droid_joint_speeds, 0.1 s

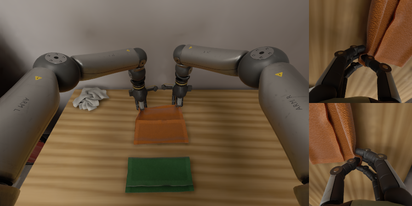R joints 94 9 -119 55 -70 22 139, 647 -130 847, -6 0 -100, 100 -3 -6, 0, tips 0 -9 144, 23 -3 143, 0 9 148, -23 -7 142. L joints 91 7 -111 57 -73 15 154, 629 73 839, -5 -2 -100, -98 -21 5, 2, tips 0 10 145, 23 2 145, 0 -9 148, -23 3 143. Torso joints 719. Base. Head 0 49. Camera 137 0 1442, 66 0 -75, 0 -100 0

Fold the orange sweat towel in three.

[0.15, 0.69, 0.39, 1.27, 0.07, -0.58, 0.52, 1.00, 0.000, 0.000, 0.000, 0.000, 0.000, 0.000, 0.000, 0.000, 0.000, 0.000, 0.000, 0.000, 0.10, 0.53, 0.28, 1.09, 0.08, -0.45, 0.32, 1.00, 0.000, 0.000, 0.000, 0.000, 0.000, 0.000, 0.000, 0.000, 0.000, 0.000, 0.000, 0.000, -0.001, 0.000, 0.000, 0.00, 0.00, 0.00]
